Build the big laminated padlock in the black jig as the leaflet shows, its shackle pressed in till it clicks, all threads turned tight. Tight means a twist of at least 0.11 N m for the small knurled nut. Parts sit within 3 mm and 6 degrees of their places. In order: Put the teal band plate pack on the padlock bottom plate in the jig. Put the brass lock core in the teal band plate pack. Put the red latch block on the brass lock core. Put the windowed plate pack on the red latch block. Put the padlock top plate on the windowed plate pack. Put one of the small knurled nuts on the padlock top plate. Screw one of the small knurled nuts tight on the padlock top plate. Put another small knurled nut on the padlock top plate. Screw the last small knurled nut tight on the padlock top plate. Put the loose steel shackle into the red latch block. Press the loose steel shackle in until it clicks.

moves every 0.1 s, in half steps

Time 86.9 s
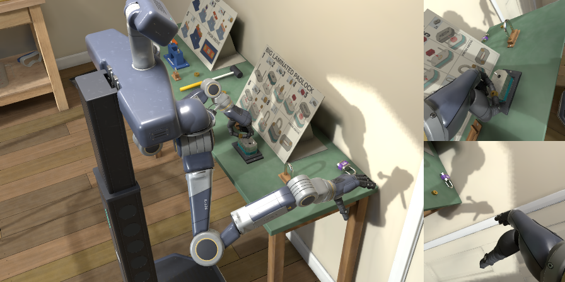C540 R592794523557582495559463572096t515488623i521606624m504606625r487607622l472604602e481787479 L511826641500600501403500525003t518467606i519441608m506456569r490458562l478460556e424807619

hold
Lt498492497i502509496
Lt499491496
Lt498491496i503509496
Lt498490496i502510496
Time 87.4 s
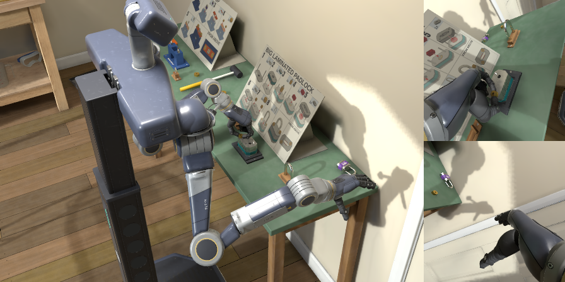C540 R592794523557582495559463571096t515488623i521606624m504606625r487607622l472604602e481787479 L511826641500600501403500525003t514466607i521441609m506456569r490458562l478460556e424807619

hold
Lt500490497i500510496
hold
Lt497499499i503501499
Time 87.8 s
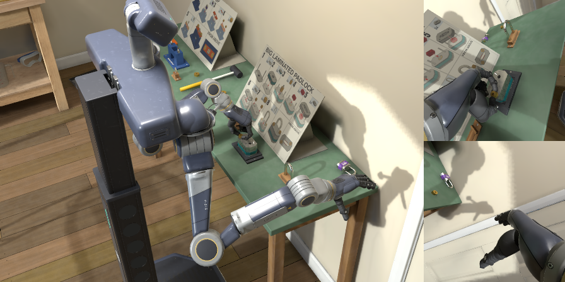C540 R592794523557582495559463571096t515488623i521606624m504606625r487607622l472604602e481787479 L510826641500600501403500525000t509464607i525443609m506456569r490458562l478460556e424807619

Lt496502499i504498499
Li503497499
Lt502503500i499496500
Lt508503500i494495500
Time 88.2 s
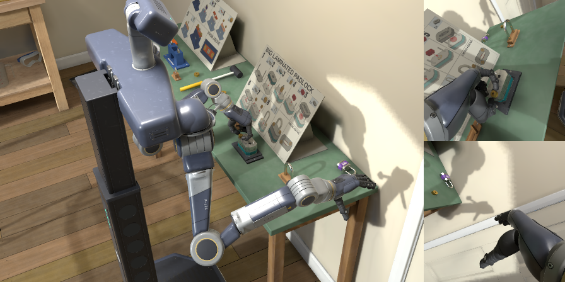C540 R592794523557582495559463572096t515488623i521606624m504606625r487607622l472604602e481787479 L511826641500600501403500525003t507466606i528440608m506456569r490458562l478460556e424807619

Lt511503500i491496500
Lt509502500i492498500
Lt505499499i496503499
Lt502494498i499507498
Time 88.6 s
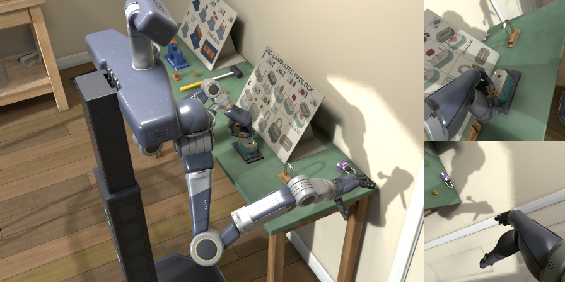C540 R592794523557582495559463572096t515488623i521606624m504606625r487607622l472604602e481787479 L510826641500600501403500525007t518469606i518437608m506456569r490458562l478460556e424807619

Lt500491498i501510498
Lt498492498i501509498
hold
Lt499492497i502508496
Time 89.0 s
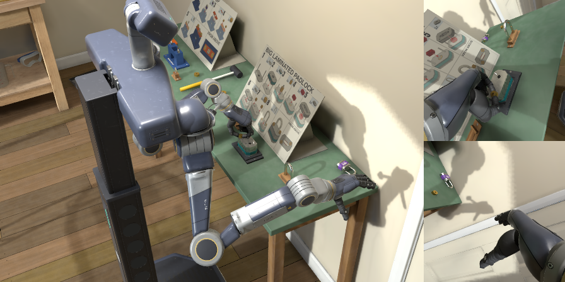C540 R592794523557582495559463571096t515488623i521606624m504606625r487607622l472604602e481787479 L510826641500600501403500525003t517466606i518441609m506456569r490458562l478460556e424807619

Lt499492497
Lt498491497i503509496
Lt498491496i503509496
Lt498490496
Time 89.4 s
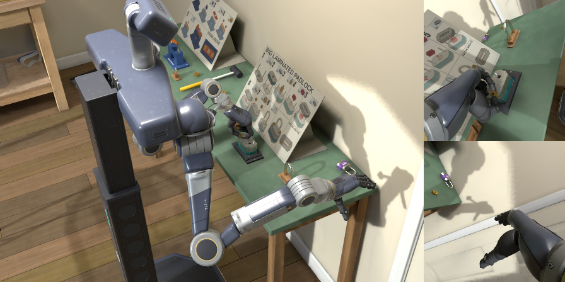C540 R592794523557582495559463571096t515488623i521606624m504606625r487607622l472604602e481787479 L511826641500600501403500525002t513466607i522441609m506456569r490458562l478460556e424807619

Lt499490496i501510496
hold
Lt497498500i502502500
Lt496501500i502499500
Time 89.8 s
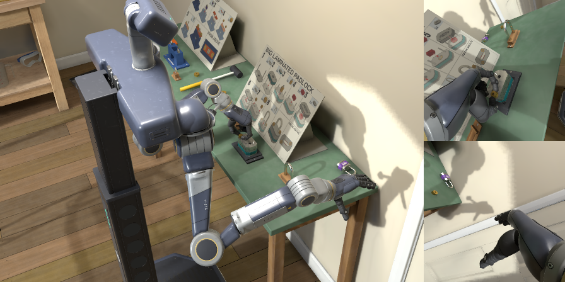C540 R592794523557582495559463571096t515488623i521606624m504606625r487607622l472604602e481787479 L511826641500600501403500525000t509464606i526444609m506456569r490458562l478460556e424807619

Lt496502500i503497500
Lt500503499i501496499
Lt505503499i496495499
Lt510503500i491495500
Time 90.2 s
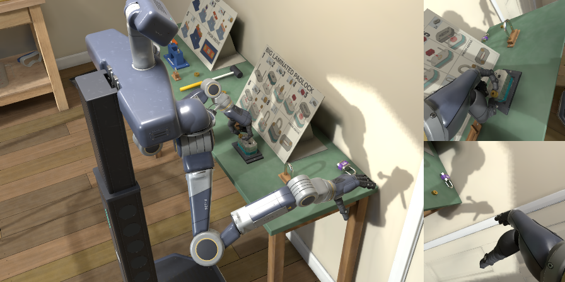C540 R592794523557582495559463572096t515488623i521606624m504606625r487607622l472604602e481787479 L510826641500600501403500525004t508467606i527439608m506456569r490458562l478460556e424807619

Lt510502500i490497500
Lt507500500i494501500
Lt503496499i498506499
Lt501492498i501510498
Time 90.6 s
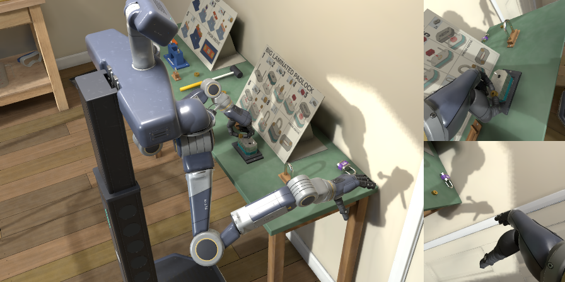C540 R592794523557582495559463572096t515488623i521606624m504606625r487607622l472604602e481787479 L510826641500600501403500525005t518468606i518439608m506456569r490458562l478460556e424807619

Lt501491497i502510497
Lt499492498
Lt498492497
hold
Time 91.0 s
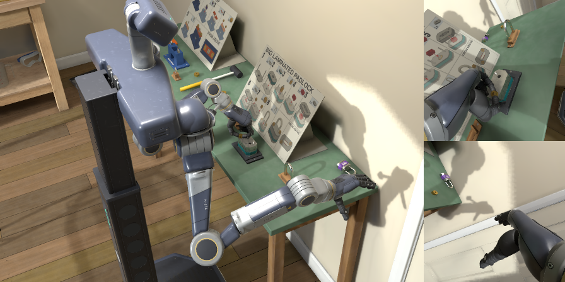C540 R592794523557582495559463572096t515488623i521606624m504606625r487607622l472604602e481787479 L510826641500600501403500525003t517466607i519441609m506456569r490458562l478460556e424807619

Lt497492496i502509496
Lt497491496i503509496
hold
Lt499490497i502510496
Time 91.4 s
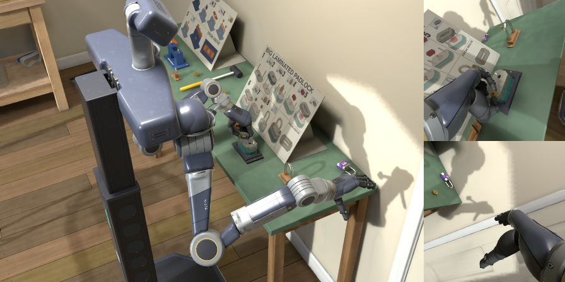C540 R592794523557582495559463571096t515488623i521606624m504606625r487607622l472604602e481787479 L511826641500600501403500525002t513466607i523441609m506456569r490458562l478460556e424807619

Lt500490496
hold
Lt497500499i502500499
Lt496502499i503498499
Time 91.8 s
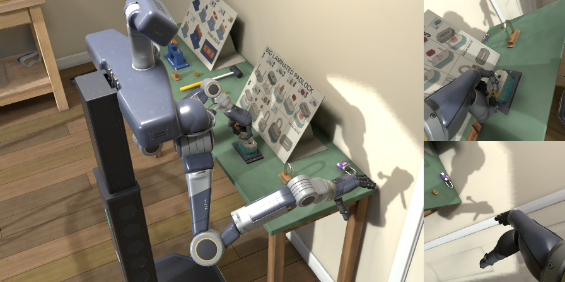C540 R592794523557582495559463571096t515488623i521606624m504606625r487607622l472604602e481787479 L511826641500600501403500525000t509464606i527444608m506456569r490458562l478460556e424807619

Li502497500
Lt502503500i497495500
Lt508503500i493495500
Lt511503500i490496500
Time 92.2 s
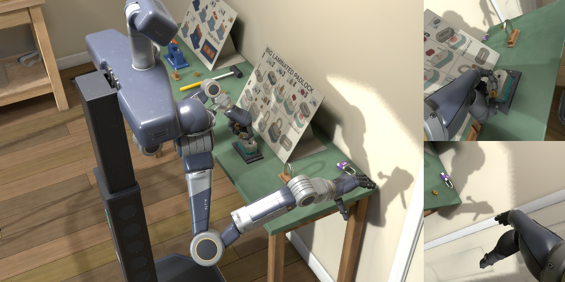C540 R592794523557582495559463571096t515488623i521606624m504606625r487607622l472604602e481787479 L510826641500600501403500525005t510467606i525438608m506456569r490458562l478460556e424807619

Lt509501500i493499500
Lt505498499i497504499
Lt501494499i500508498
Lt500491497i501510497
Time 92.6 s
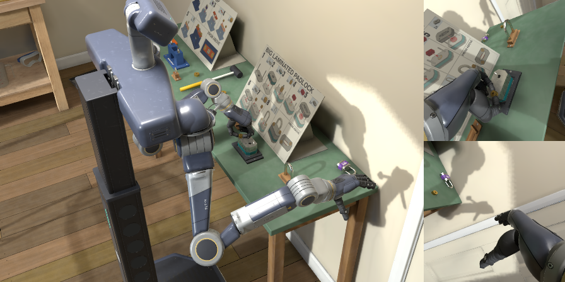C540 R592794523557582495559463572096t515488623i521606624m504606625r487607622l472604602e481787479 L510826641500600501403500525004t518467605i518440607m506456569r490458562l478460556e424807619

Lt498492498i501509497
hold
Lt498492497i502509496
hold
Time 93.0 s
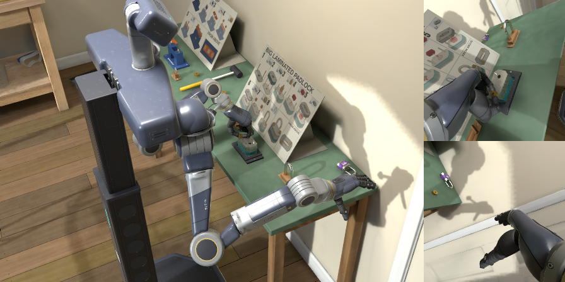C540 R592794523557582495559463571096t515488623i521606624m504606625r487607622l472604602e481787479 L510826641500600501403500525003t516466606i518441608m506456569r490458562l478460556e424807619

Lt498491496i503509496
Lt497491496i503510496
Lt498490496i503510496
Lt499490496i501510496
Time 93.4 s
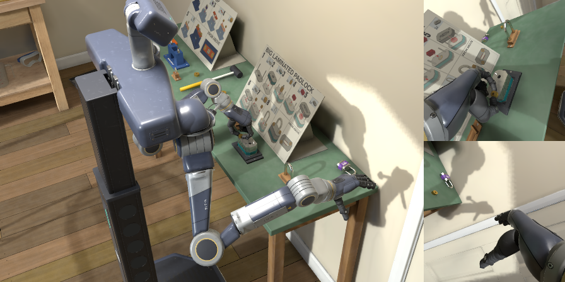C540 R592794523557582495559463571096t515488623i521606624m504606625r487607622l472604602e481787479 L511826641500600501403500525002t511465606i523442609m506456569r490458562l478460556e424807619

Lt501490497i499510496
Lt498499500i502501500
Lt496502500i503498500
Li503497499
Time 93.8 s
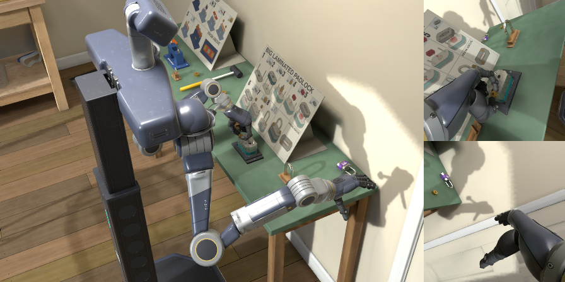C540 R592794523557582495559463571096t515488623i521606624m504606625r487607622l472604602e481787479 L510826641500600501403500525000t507465606i527443609m506456569r490458562l478460556e424807619

Lt501502499i500496499
Lt507503500i495495500
Lt511503500i491496500
Lt510503500i491497500
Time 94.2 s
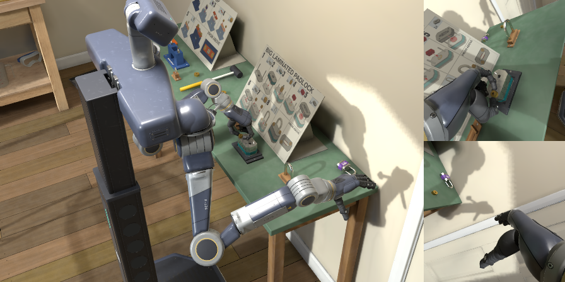C540 R592794523557582495559463572096t515488623i521606624m504606625r487607622l472604602e481787479 L510826641500600501403500525006t513468606i523437608m506456569r490458562l478460556e424807619

Lt506499499i495502499
Lt502495499i499507499
Lt500491498i501510498
Lt498491497i501510497
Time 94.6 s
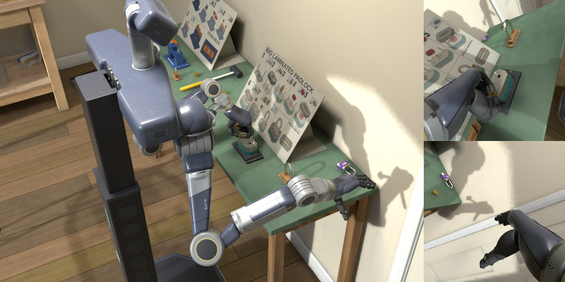C540 R592794523557582495559463572096t515488623i521606624m504606625r487607622l472604602e481787479 L510826641500600501403500525004t518467606i518440608m506456569r490458562l478460556e424807619

hold
Li502509496
Lt499492497
Lt498491497i503509496
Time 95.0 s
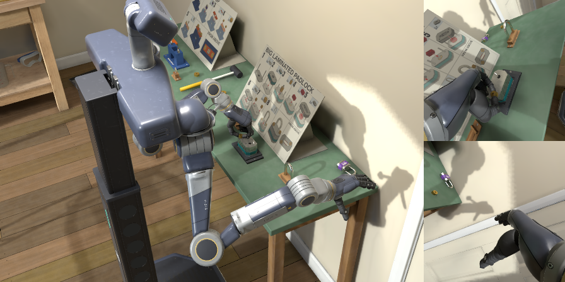C540 R592794523557582495559463571096t515488623i521606624m504606625r487607622l472604602e481787479 L510826641500600501403500525003t516466606i519441608m506456569r490458562l478460556e424807619

Li503509496
Lt498490496
Lt499490496i501510496
Lt500490496
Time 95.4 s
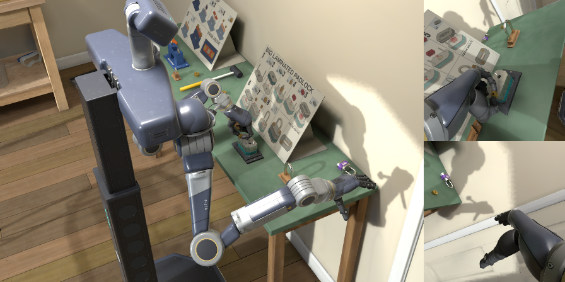C540 R592794523557582495559463571096t515488623i521606624m504606625r487607622l472604602e481787479 L511826641500600501403500525001t511465607i524442609m506456569r490458562l478460556e424807619

Lt497498499i502502499
Lt497500499i503499499
Lt496502500i503497500
Lt499502500i502497500
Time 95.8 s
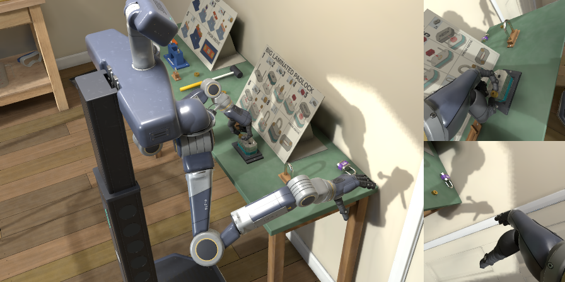C540 R592794523557582495559463571096t515488623i521606624m504606625r487607622l472604602e481787479 L510826641500600501403500525001t507465606i528442608m506456569r490458562l478460556e424807619

Lt504503500i497496500
Lt509503500i492496500
Lt510503500i490497500
Lt507501500i493499500
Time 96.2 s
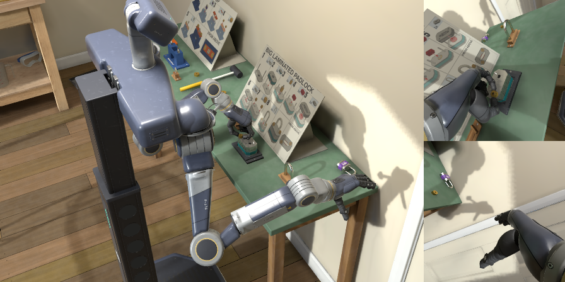C540 R592794523557582495559463572096t515488623i521606624m504606625r487607622l472604602e481787479 L510826641500600501403500525007t515468606i521437608m506456569r490458562l478460556e424807619

Lt504497499i498504499
Lt502493498i501509498
Lt501491497i502510497
Lt498492497i501508497
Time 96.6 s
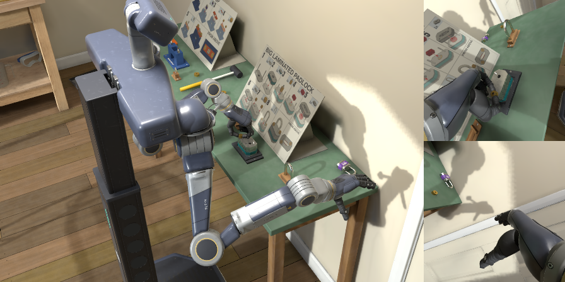C540 R592794523557582495559463572096t515488623i521606624m504606625r487607622l472604602e481787479 L510826641500600501403500525003t518467606i519441608m506456569r490458562l478460556e424807619

hold
Lt498492497i502508496
Lt498492497
Lt498491496i503509496
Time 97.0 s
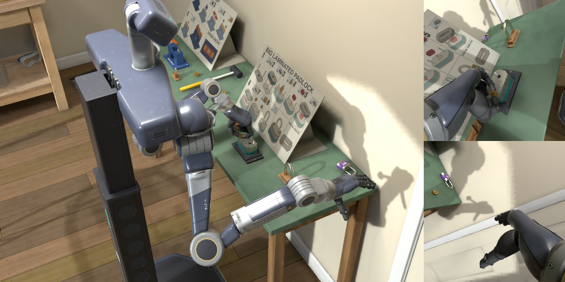C540 R592794523557582495559463571096t515488623i521606624m504606625r487607622l472604602e481787479 L510826641500600501403500525003t515466606i520441608m506456569r490458562l478460556e424807619

Lt498491496
Lt499490496i501510496
Lt499490496
Lt500490496
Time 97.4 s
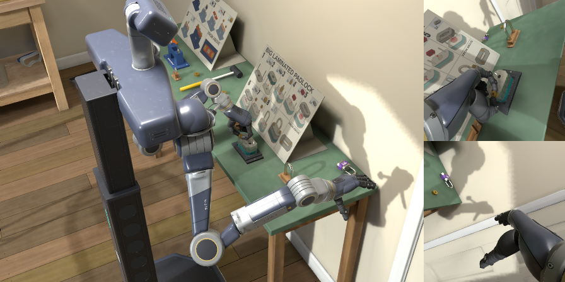C540 R592794523557582495559463571096t515488623i521606624m504606625r487607622l472604602e481787479 L510826641500600501403500525001t511465607i525443609m506456569r490458562l478460556e424807619

Lt497499499i502501499
L498502502t496501499i504498499
Lt497502500i503497500
Lt501503500i499496500
